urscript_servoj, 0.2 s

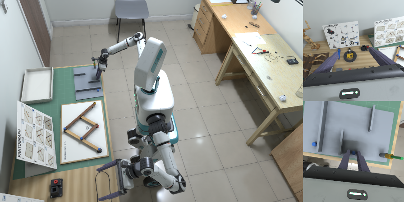R joints 34 97 -60 98 -86 45 -4, 398 -557 25, 32 2 -95, 9 -100 1, 28. L joints -30 65 84 124 -93 89 12, 381 503 377, 83 0 -56, 3 -100 4, 128. Torso joints 304. Base. Camera 299 891 1510, -17 -60 -78, -98 17 8
servoj([0.5858, 1.6977, -1.0388, 1.7088, -1.5054, 0.7912, -0.0655]) # right
rq_move(199) # right
servoj([-0.5235, 1.1305, 1.4641, 2.1696, -1.6237, 1.5552, 0.2134]) # left
rq_move(0) # left
set_torso([0.304])
set_base([0.000, 0.000, 0.0000])

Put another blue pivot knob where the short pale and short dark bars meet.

rq_move(255) # right
set_base([0.000, 0.000, 0.0003])
